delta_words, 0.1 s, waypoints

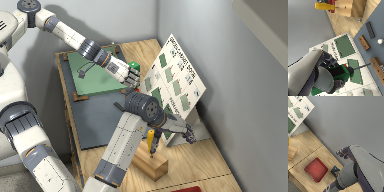R 73 982 1032, 0 100 0, 86 0 51, 96, tips 15 -12 123, 21 106 124, 4 106 125, -13 107 122, -28 104 102. L -56 1142 1567, 58 68 45, -56 -7 82, 36, tips 18 -20 124, 20 -71 126, 3 -69 125, -12 -67 121, -28 -66 109. Base. Camera 1328, 0 61 79, 100 0 0

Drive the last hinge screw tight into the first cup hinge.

R right 0 L left 1 down 1 tipleft 1 close 15t499469491i501518495m501509497r500504499l500501500 B500500500
